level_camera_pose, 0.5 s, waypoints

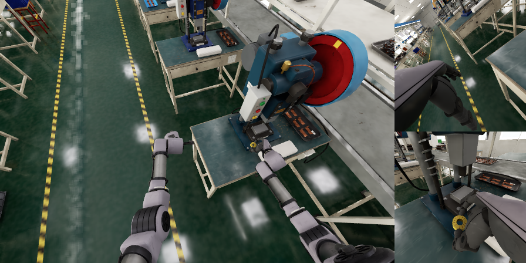R 337 835 371, -45 82 34, 68 7 73, 18, tips 15 24 108, 23 68 109, 5 45 63, -12 43 56, -28 40 51. L -122 824 381, 0 100 0, 35 0 -94, 96, tips 15 12 123, 26 -105 124, 5 -106 125, -16 -106 122, -40 -102 103. Camera 923, 0 87 49, 100 0 0
R584709343455582534568507573018t500500500i500500500m500500500r500500500l500500500 L469706345500600500535500406096t500500500i500500500m500500500r500500500l500500500

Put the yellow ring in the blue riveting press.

R605709358464581547585508551003t502508498i499492498l500501499
